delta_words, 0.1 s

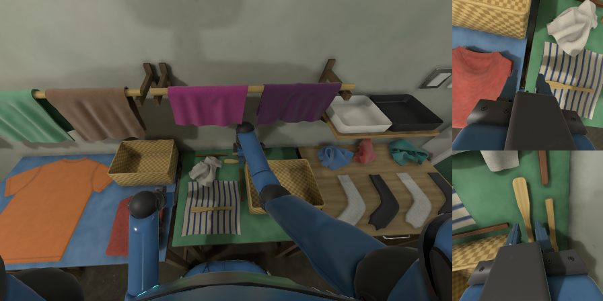R 80 749 540, 0 100 4, 2 -4 100, 32. L -232 668 288, -3 88 47, 100 0 5, 40. Base. Head -3 52. Camera 1565, 0 78 62, 100 0 0

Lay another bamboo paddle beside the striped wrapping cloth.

R right 1 down 3 tipnear 1 L right 0 B500500500
